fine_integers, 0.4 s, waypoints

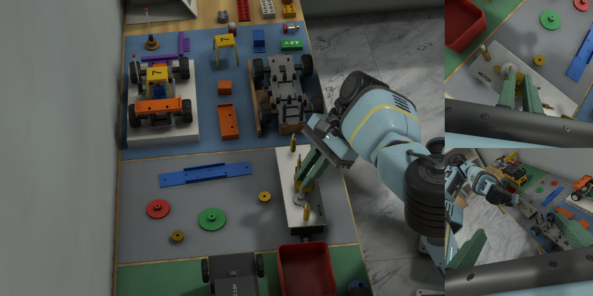R 409 -38 1157, 15 87 -48, 97 -22 -10, 110. L 447 358 856, 44 42 -80, 70 -72 1, 12. Base. Camera 373 1171 1887, 18 -63 -75, -97 -23 -5
40871,-3796,115698,-17790,-13398,-9595,11000,44749,35834,85550,-25712,-10449,-8683,1197,0,0,0

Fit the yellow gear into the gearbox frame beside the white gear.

40869,-3797,115699,-17789,-13398,-9596,11000,44740,35837,84691,-25712,-10443,-8684,26,2,0,0
